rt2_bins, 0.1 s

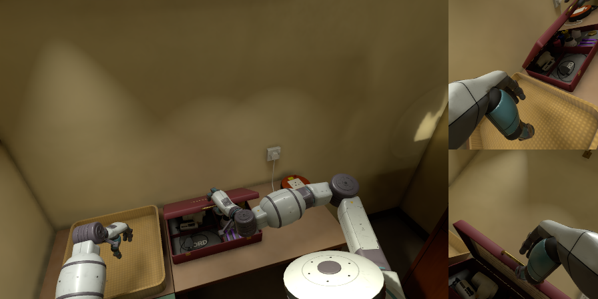R 757 185 305, 66 18 -73, 70 20 68, 31, tips 21 32 153, 29 83 154, 5 83 154. L 700 613 224, 0 1 -100, -91 42 0, 66, tips 22 -15 154, 30 -101 155, 5 -101 154. Base. Camera -149 355 1249, 80 -21 -57, -27 -96 -3

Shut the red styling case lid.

0 118 128 113 130 122 132 192 128 128 128 128 128 128 128 128 128 128 128 128 128 128 128 114 128 128 128 128 128 128 128 128 128 128 128 128
